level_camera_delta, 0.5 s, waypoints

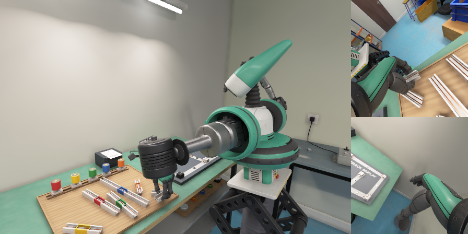R 395 84 1295, 0 100 0, -75 0 66, 96, tips 15 -12 123, 21 106 124, 4 106 125, -13 107 122, -28 104 102. L -44 486 701, -1 100 0, -73 0 68, 17, tips 15 -32 123, 23 -64 125, 7 -65 124, -10 -41 57, -22 -41 51. Base. Camera 1351, 1 21 98, 100 -3 0

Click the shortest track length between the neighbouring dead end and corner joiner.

R500500501500500500500 L506468571500500499485t503471487i498516494m499515494r500500500l501501500 B500501500
